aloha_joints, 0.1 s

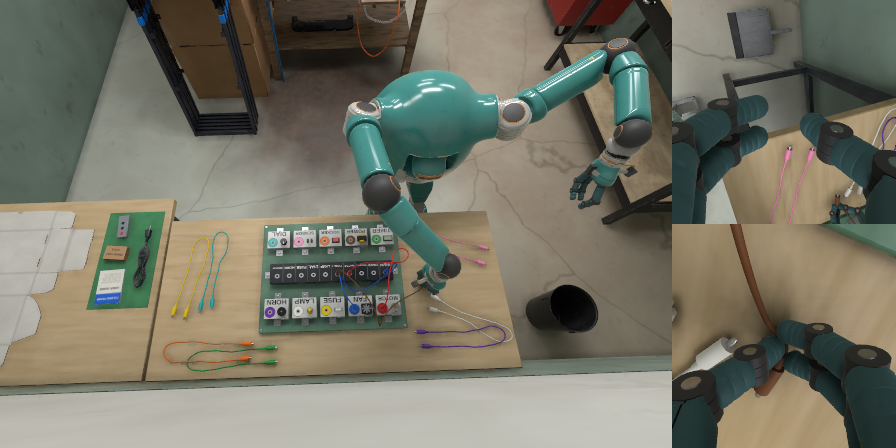R joints 132 29 -125 84 -53 51 36, 515 -22 848, 0 -1 -100, -92 -39 0, 0, tips 0 -8 146, 12 4 147, -12 6 147. L joints 96 139 -64 133 114 -72 -169, 319 431 1064, 33 -1 -94, 93 -16 33, 21, tips 0 19 146, 12 -18 147, -12 -18 147. Torso joints 433. Base. Camera 730 -334 1951, -38 1 -93, 4 100 -1
[1.670, 2.432, -1.117, 2.323, 1.998, -1.261, -2.941, 0.16, 0.000, 0.019, 0.146, 0.012, -0.018, 0.147, -0.012, -0.018, 0.147, 2.296, 0.505, -2.190, 1.462, -0.925, 0.887, 0.634, 0.00, 0.000, -0.008, 0.146, 0.012, 0.004, 0.147, -0.012, 0.006, 0.147, 0.433, 0.000, 0.000, 0.000]

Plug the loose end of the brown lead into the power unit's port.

[1.669, 2.430, -1.119, 2.324, 1.997, -1.260, -2.940, 0.16, 0.000, 0.019, 0.146, 0.012, -0.019, 0.147, -0.012, -0.018, 0.147, 2.343, 0.488, -2.238, 1.529, -0.888, 0.837, 0.893, 0.00, 0.000, 0.009, 0.137, 0.012, -0.010, 0.141, -0.012, -0.006, 0.141, 0.434, 0.000, 0.000, 0.000]
